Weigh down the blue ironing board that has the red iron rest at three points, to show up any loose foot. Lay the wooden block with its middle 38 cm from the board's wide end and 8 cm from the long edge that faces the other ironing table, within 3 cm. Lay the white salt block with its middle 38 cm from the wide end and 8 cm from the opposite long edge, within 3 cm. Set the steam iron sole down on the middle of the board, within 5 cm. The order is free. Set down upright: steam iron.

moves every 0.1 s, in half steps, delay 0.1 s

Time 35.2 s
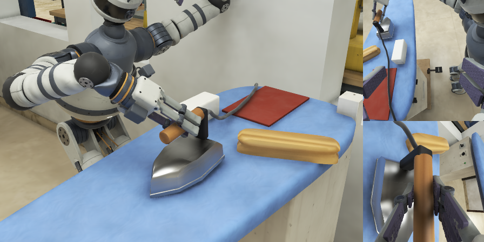C526 R501603446578561513559435451028e405593475 L507561584462566435425519563120e534577662

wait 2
R496502501
hold
R498508500502502500536
hold
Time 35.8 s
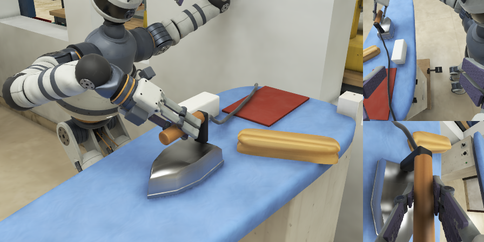C526 R501604446578562513559436451028e405593475 L507561584462566435425519563120e534577662

hold
hold
hold
R500504502
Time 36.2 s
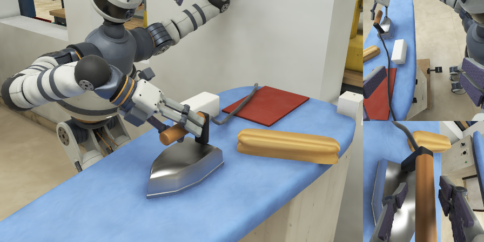C526 R500604446578561513558436451065e404594475 L506561584462566435425519563120e534577662

R496498501502498500504
R486490498
R471478496500500500511
R454466492
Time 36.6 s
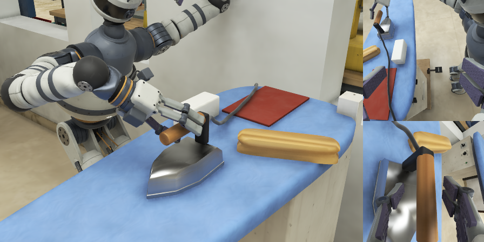C526 R499604446578561514559436451068e404594475 L506561584462566435425519563120e534577662

R442452490500500500519
R432440487
R432436489500500502523
R438438490
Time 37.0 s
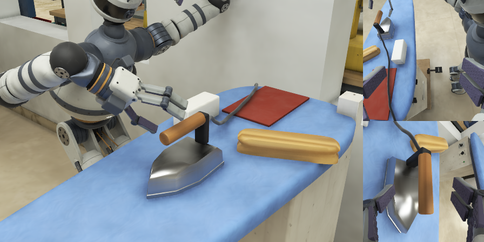C526 R488595444578561513558436450097e398591475 L506561584462566435425519563120e534577662

R453450492500500502512
R465466493
R479480497
hold
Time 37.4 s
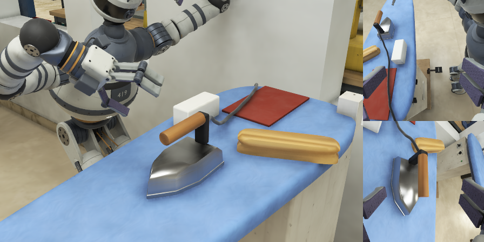C526 R479586442578561513559436450119e395587477 L506561584462566435425519563120e534577662

hold
hold
hold
hold
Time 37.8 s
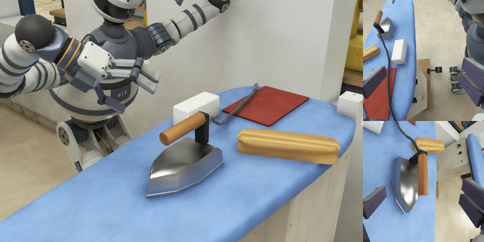C526 R477584442578562513559436450119e395586477 L506561584462566435425519563120e534577662

hold
hold
hold
hold
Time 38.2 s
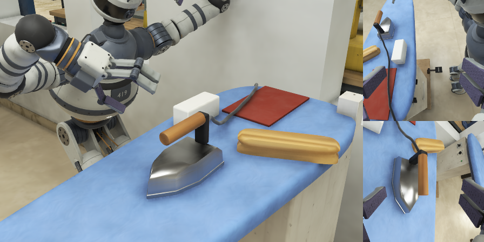C526 R477584442578562513559436450119e395586477 L506561584462566435425519563120e534577662

hold
hold
hold
hold
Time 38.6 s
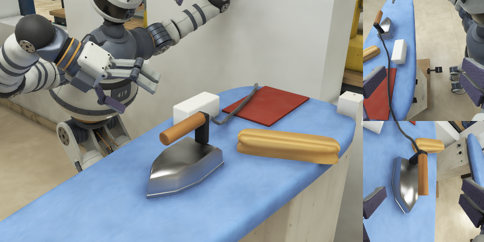C526 R477584442578562513559436450119e395586477 L506561584462566435425519563120e534577662

done
